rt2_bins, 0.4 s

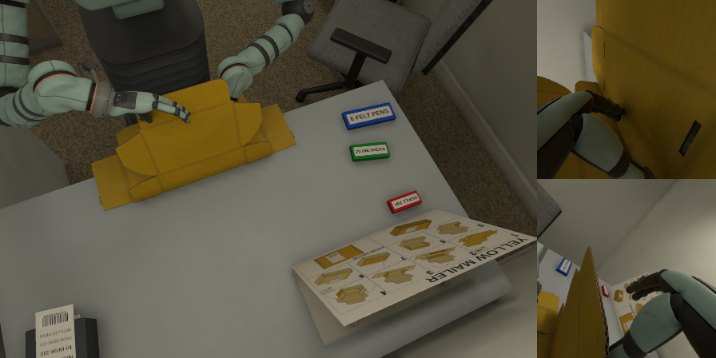R 481 -40 1061, 13 43 -89, 44 78 45, 81, tips 15 -6 103, 18 89 104, 3 89 105. L 467 70 815, 65 5 -75, -3 100 4, 81, tips 13 11 103, 16 -90 104, 4 -89 106. Base. Camera 928 -45 1760, -32 20 -93, 39 92 6

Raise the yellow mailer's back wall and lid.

0 197 124 135 137 130 121 0 126 128 128 128 128 128 128 128 128 129 128 128 127 179 131 25 128 128 128 130 129 127 128 128 128 128 128 128
